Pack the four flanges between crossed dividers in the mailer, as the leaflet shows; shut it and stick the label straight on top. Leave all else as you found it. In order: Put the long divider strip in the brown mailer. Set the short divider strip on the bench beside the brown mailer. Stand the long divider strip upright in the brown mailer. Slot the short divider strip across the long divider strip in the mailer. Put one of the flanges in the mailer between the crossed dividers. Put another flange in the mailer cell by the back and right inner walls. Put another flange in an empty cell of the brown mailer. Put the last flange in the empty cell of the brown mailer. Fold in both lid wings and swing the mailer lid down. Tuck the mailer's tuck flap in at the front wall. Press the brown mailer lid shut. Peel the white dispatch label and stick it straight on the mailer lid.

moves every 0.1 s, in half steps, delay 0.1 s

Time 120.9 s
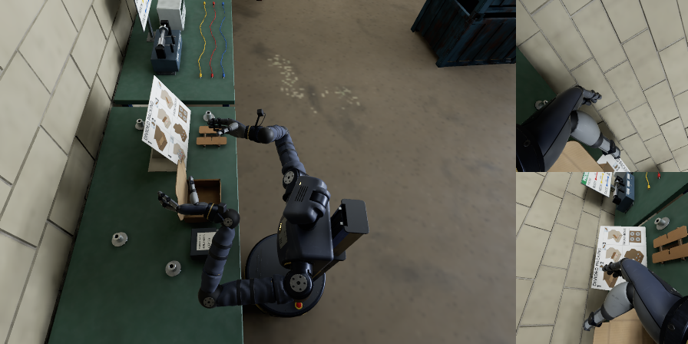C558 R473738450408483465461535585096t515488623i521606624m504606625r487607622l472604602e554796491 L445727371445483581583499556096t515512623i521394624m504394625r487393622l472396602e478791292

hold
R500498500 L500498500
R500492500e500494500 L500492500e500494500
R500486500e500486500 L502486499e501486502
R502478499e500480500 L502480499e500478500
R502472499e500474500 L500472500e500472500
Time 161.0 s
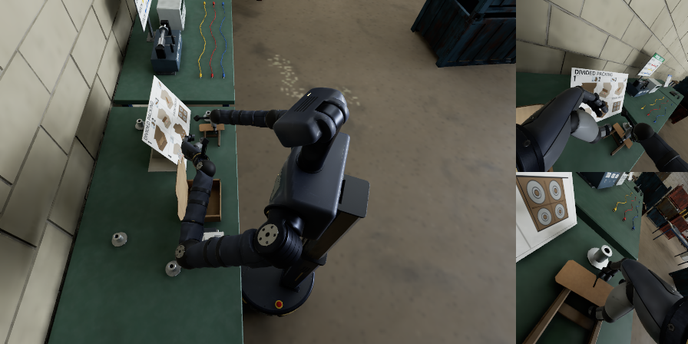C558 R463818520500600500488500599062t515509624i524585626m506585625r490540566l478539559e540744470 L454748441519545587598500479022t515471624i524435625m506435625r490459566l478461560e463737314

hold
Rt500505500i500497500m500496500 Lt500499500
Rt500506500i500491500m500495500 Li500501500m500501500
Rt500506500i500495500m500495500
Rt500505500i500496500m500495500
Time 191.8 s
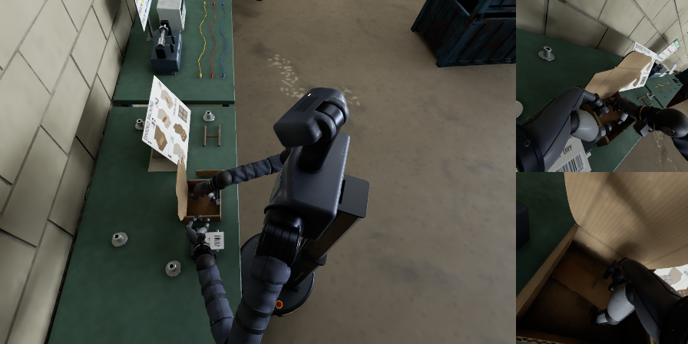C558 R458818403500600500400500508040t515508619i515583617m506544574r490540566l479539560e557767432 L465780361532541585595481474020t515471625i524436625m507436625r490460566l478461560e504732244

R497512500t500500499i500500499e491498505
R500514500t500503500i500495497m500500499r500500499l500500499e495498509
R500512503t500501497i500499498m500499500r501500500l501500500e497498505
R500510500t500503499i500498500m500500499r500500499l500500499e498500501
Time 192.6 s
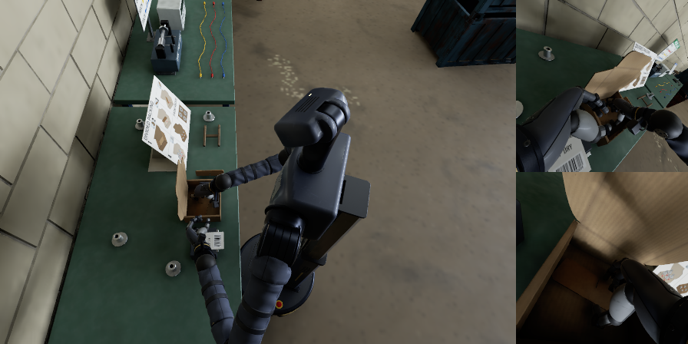C558 R458821403500600500401500513035t514511613i515579615m506544572r490540564l479539558e555767433 L465780361532541585595481474020t515471625i524436625m507436625r490460566l479461560e504732244

Ri500504499
hold
R498506501t501502498i500499496
R500508503t502506495i501495495
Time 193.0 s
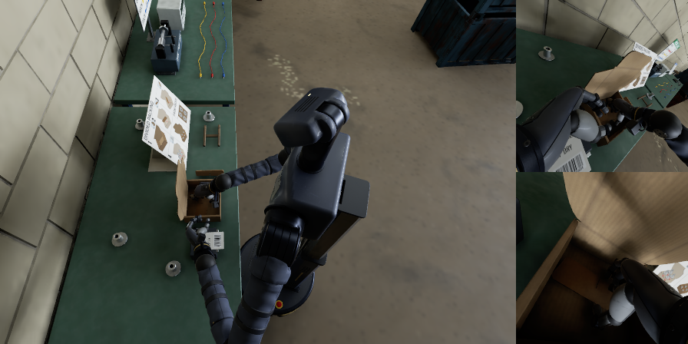C558 R458821403500600500401500513037t515511611i515582612m506544574r490540566l478539560e555767433 L465780361532541585595481474020t515471625i524436625m507436625r490460566l478461560e504732244

R498508501i501494496
R498506501i501495498
R500502500t500502499i500498499
Rt499504500i500496499m500500498r500500498l500500498
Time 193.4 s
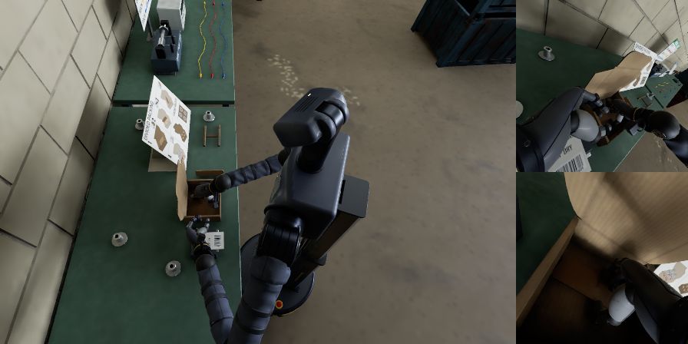C558 R457823403500600500401500513029t517516607i516578608m506544574r490540566l478539560e555767432 L465780361532541585595481474020t515471625i524436625m507436625r490460566l479461560e504732244

Rm500500497r500500497l501500497
Rt500504499i501495499m500500497
Rm500500497r500500497l501501497
Rm500500497r500500497
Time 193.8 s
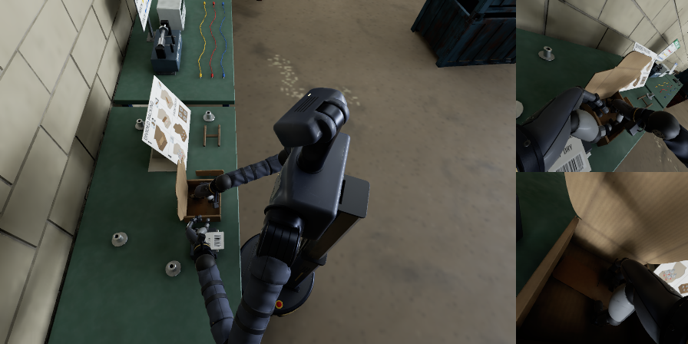C558 R457823403500600500401500513029t516517607i516578608m506544571r490540563l479539557e555767432 L465780361532541585595481474020t515471625i524436625m507436625r490460566l479461560e504732244

R500502500
Rm500500497r500500497l500500498
R500500500
R500496500m500500497r500501498l500500498
R500490500
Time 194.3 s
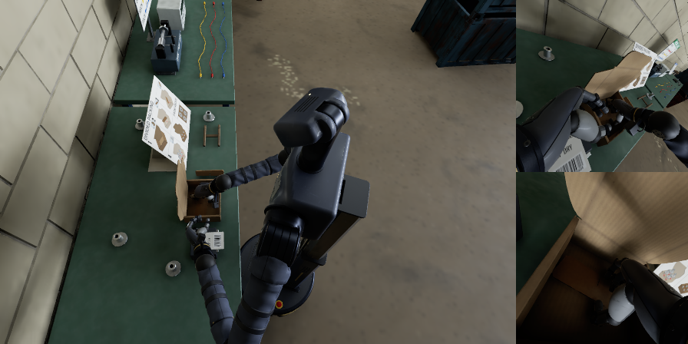C558 R458823403500600500401500513029t517517607i516578608m506544567r490540559l479540554e555767432 L465780361532541585595481474020t515471625i524436625m507436625r490460566l478461560e504732244

R500484500
R500476500m500501499r499501499l500501499
R500470500
R498456501
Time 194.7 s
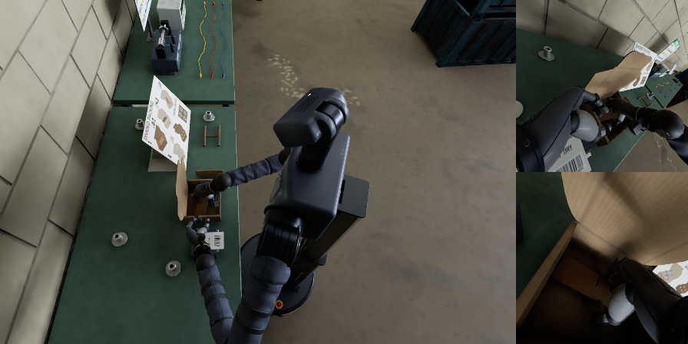C558 R458819403500600500401500513029t517517607i516578608m506544565r490541558l479540553e556767433 L465780361532541585595481474020t515471625i524436625m507436625r490460566l479461560e504732244

R500446503
R500440503
R500438503
R501442504502498503500
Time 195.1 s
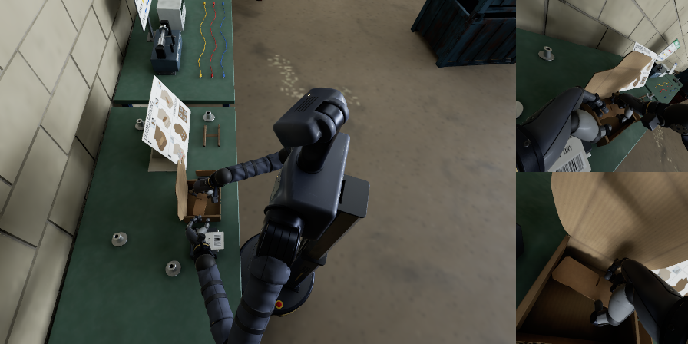C558 R457807403500600500401499513029t517517607i516578608m506545565r490542558l478541552e554767435 L465780361532541585595481474020t515471625i524436625m507436625r490460566l478461560e504732244

R503448508506496508500
R507458515514492515500
R509468521519488521500
R510474523520486525500e534490540
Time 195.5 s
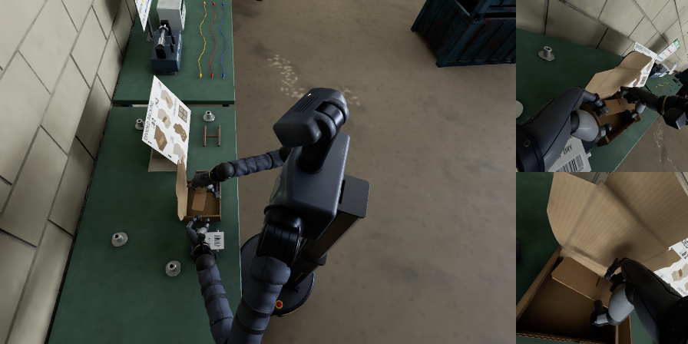C558 R458796406491599507401491509029t517517607i516578608m506545565r490542558l478541552e557766439 L465780361532541585594481474020t515471625i524436625m507436625r490460566l479461560e504732244

R511476524520486525500
R511476524523486526500
R511474524523484526500
R510474525521484527500
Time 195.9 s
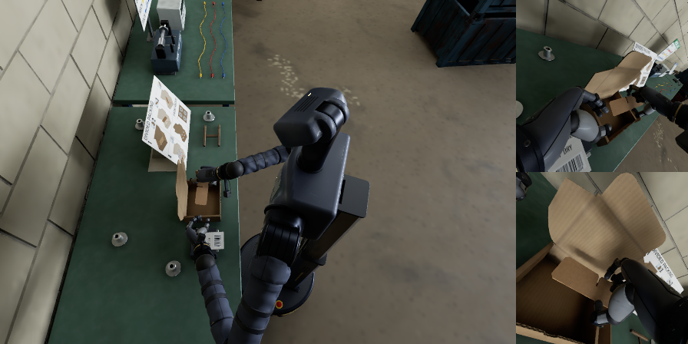C558 R459792411474595519403474497029t517517607i516578608m506545565r490542558l478541552e563764445 L465780361532541585595481474020t515471625i524436625m507436625r490460566l479461560e504732244

R508476527521486527500
R510478525521486527500
R510476525521486527500
R510476525523486526500
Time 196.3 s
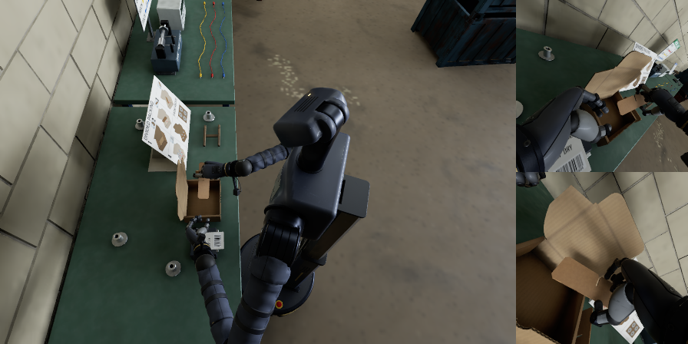C558 R461785417451582530413456479029t517517607i516578608m506545565r490542558l478541552e574760453 L465780361532541585595481474020t515471625i524436625m507436625r490460566l479461560e504732244

R508476527523486526500
R508478527521484527500 L500498513
R509478528521484527500e540482515 L496494531
R509478528521486527500e539486505 L494490561
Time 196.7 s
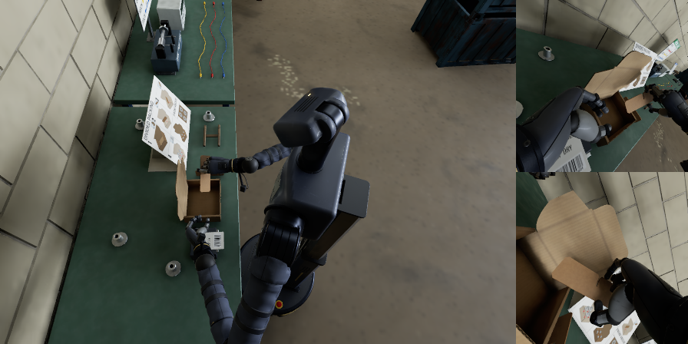C558 R462780422435568535424446464029t517517607i516578608m506545565r490542558l478541552e580757456 L465780362532541585595481474020t515471625i524436625m507436625r490460566l478461560e504733245

R509478528521486527500e541492491 L491484586
R508478527521486527500e540496484 L491482601
R507480528523486526500e523486507 L490482604
R508480529523486526500e500468548 L490480604
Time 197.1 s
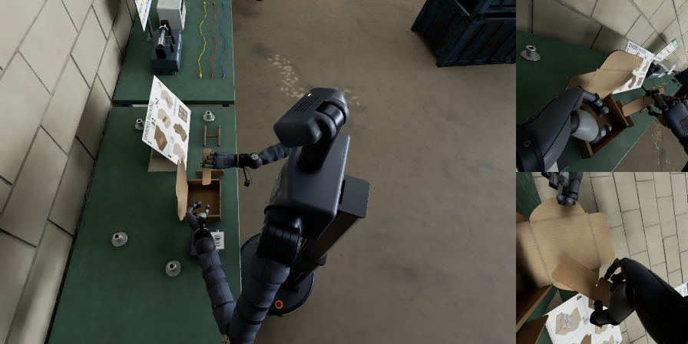C558 R463774428420548536440439448029t517517607i516578608m506545565r490542558l478541552e589754456 L463777379532541585594481473020t515471625i524436625m507436625r490460566l478461560e504747258

R507478528523486526500 L487482604
R504480525519488524500 L489482605
R504484518514490517500 L491482601
R503492508507494509500 L495484581
